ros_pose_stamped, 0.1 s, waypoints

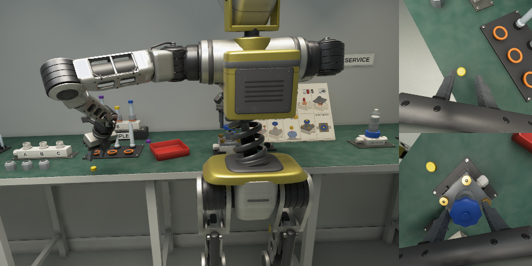R 381 21 121, 0 0 -100, 48 88 0, 64. L 223 566 65, 35 42 -84, 77 -64 -1, 38. Base. Camera -751 155 451, 95 0 -30, -1 -100 -3
right_pose: {position: {x: 0.3814, y: 0.0210, z: 0.1213}, orientation: {x: 0.246, y: 0.969, z: 0.000, w: 0.001}}
right_gripper: {position: 0.0641}
left_pose: {position: {x: 0.2232, y: 0.5657, z: 0.0645}, orientation: {x: -0.870, y: -0.404, z: -0.256, w: 0.122}}
left_gripper: {position: 0.0384}
base: {forward: 0.0000, left: 0.0000, turn_left: 0.000}

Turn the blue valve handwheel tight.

right_pose: {position: {x: 0.3820, y: 0.0212, z: 0.1223}, orientation: {x: 0.101, y: 0.995, z: 0.001, w: 0.001}}
left_pose: {position: {x: 0.2229, y: 0.5660, z: 0.0643}, orientation: {x: -0.872, y: -0.399, z: -0.255, w: 0.122}}
base: {forward: -0.0002, left: 0.0000, turn_left: 0.000}
